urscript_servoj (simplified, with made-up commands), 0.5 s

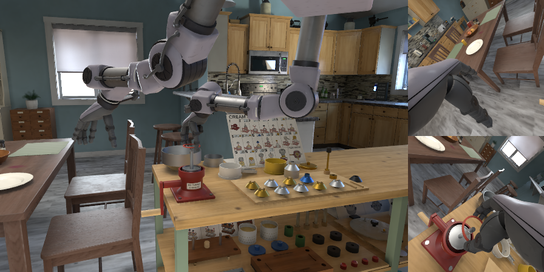R joints -1 -2 94 -22 -62 34, 469 -308 1002, -1 0 -100, 87 -50 -1, 62, tips 15 8 125, 24 84 126, 5 86 125, -12 42 59, -27 39 54. L joints 34 -19 55 157 54 -167, 641 -27 1046, 0 0 -100, -100 0 0, 96, tips 15 12 123, 26 -105 124, 5 -106 125, -16 -106 122, -40 -102 103. Torso joints 712. Base. Camera -76 605 1241, 46 -87 -19, -88 -47 0
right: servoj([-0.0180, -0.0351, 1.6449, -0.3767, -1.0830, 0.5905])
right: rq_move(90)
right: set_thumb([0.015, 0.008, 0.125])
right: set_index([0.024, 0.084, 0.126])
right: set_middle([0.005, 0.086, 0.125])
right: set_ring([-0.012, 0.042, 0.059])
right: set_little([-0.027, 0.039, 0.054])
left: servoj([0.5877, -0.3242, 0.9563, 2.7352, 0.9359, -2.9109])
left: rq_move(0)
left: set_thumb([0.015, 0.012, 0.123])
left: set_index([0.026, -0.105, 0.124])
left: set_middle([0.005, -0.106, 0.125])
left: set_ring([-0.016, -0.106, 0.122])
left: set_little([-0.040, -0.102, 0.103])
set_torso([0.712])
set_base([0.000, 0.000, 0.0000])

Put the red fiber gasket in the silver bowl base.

right: servoj([-0.0079, -0.0277, 1.4427, -0.4175, -0.9070, 0.6790])
right: rq_move(130)
right: set_thumb([0.015, 0.011, 0.125])
right: set_index([0.024, 0.082, 0.126])
right: set_middle([0.005, 0.085, 0.125])
right: set_ring([-0.011, 0.042, 0.059])
set_base([0.000, 0.000, 0.0001])
